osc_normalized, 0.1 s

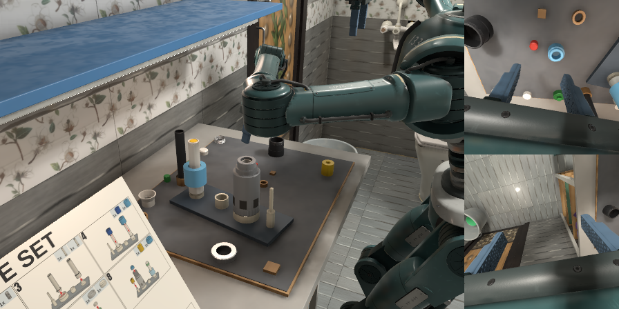R 309 -298 1191, 0 0 -100, 0 100 0, 110. L 472 97 974, 20 -2 -98, 14 99 0, 60. Base. Camera 67 1016 1427, 40 -79 -46, -89 -45 -1

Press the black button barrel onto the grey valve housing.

[0.000, 0.000, 0.000, 0.000, 0.000, 0.000, -1.00, -0.019, -0.124, -0.047, 0.019, 0.053, 0.001, -0.09, 0.000, 0.000, 0.000]
